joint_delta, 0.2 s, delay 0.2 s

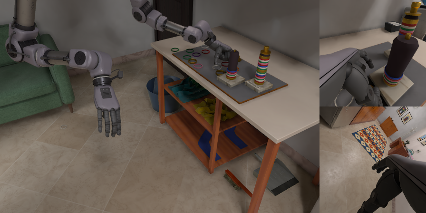R joints -28 12 126 158 72 -147, 298 -288 765, -8 -23 -97, 89 -46 3, 96, tips 15 -12 123, 26 105 124, 5 106 125, -16 106 122, -40 102 103. L joints -8 18 88 6 -35 67, 476 390 731, 39 -41 -82, -66 -75 6, 31, tips 15 -15 109, 24 -77 111, 5 -44 67, -12 -41 60, -27 -39 54. Torso joints 468. Base. Camera 855 -779 1363, -45 66 -59, 84 54 -4

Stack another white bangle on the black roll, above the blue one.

R500499500499499500500t500500500i500500500m500500500r500500500l500500500 L489502511394387476502t500502501i500499501m500500506r500501505l500501505 B500500500
